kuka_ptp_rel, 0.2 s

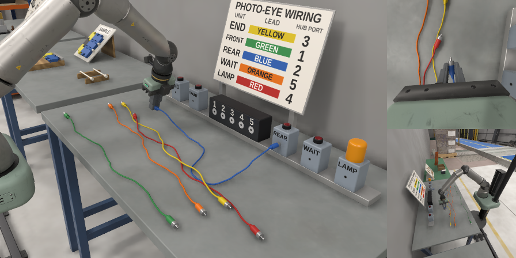R joints 10 45 20 87 8 51 -98, 618 108 63, -5 34 -94, 99 13 0, 14. Torso joints 530. Base. Camera -7 -968 573, 54 72 -44, 80 -60 0

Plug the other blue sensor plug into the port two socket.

PTP_REL {A1 0.41, A2 -2.73, A3 -1.28, A4 1.15, A5 2.01, A6 -0.91, A7 5.39}
GRIP(0.0)
